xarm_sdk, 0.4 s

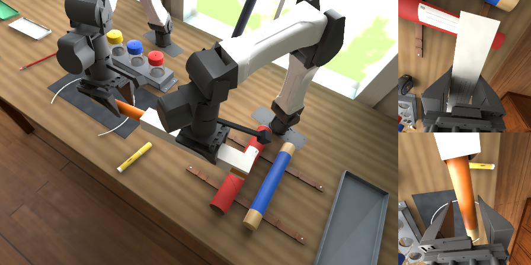R 438 -18 126, 12 21 -97, 94 29 18, 55. L 359 257 127, -1 6 -100, 95 30 1, 44. Camera 620 388 646, -44 -34 -83, -69 71 8
right.set_servo_cartesian([437.6, -18.1, 125.6, 169.5, -9.1, 109.0])
right.set_gripper_position(628)
left.set_servo_cartesian([358.9, 257.4, 127.4, 179.5, -3.2, 107.4])
left.set_gripper_position(495)

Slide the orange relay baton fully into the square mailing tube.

right.set_servo_cartesian([463.4, -79.3, 127.2, 167.1, -20.3, 109.8])
right.set_gripper_position(536)
left.set_servo_cartesian([358.9, 257.2, 127.3, 179.5, -3.2, 107.4])
left.set_gripper_position(452)
